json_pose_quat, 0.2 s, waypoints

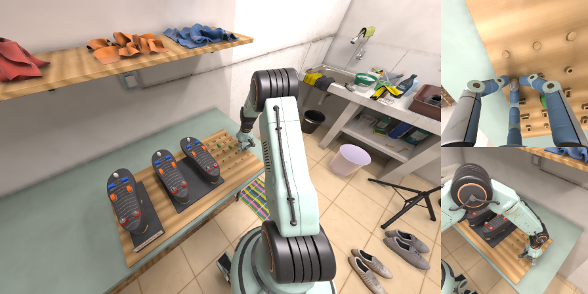R 435 -308 29, 0 0 -100, 70 71 0, 20, tips 0 -18 146, 16 9 146, -15 9 147. Base. Camera 35 163 714, 53 -40 -75, -60 -80 0
{"arm": {"position": [0.435, -0.308, 0.029], "rotation": [0.000, -0.378, -0.926, -0.002], "gripper": 0.020, "thumb": [0.000, -0.018, 0.146], "index": [0.016, 0.009, 0.146], "middle": [-0.015, 0.009, 0.147]}, "base": [0.000, 0.000, 0.000]}

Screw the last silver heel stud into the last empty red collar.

{"arm": {"position": [0.434, -0.308, 0.030], "gripper": 0.001, "thumb": [0.000, -0.014, 0.146], "index": [0.012, 0.006, 0.146], "middle": [-0.011, 0.007, 0.147]}, "base": [0.000, 0.000, 0.001]}
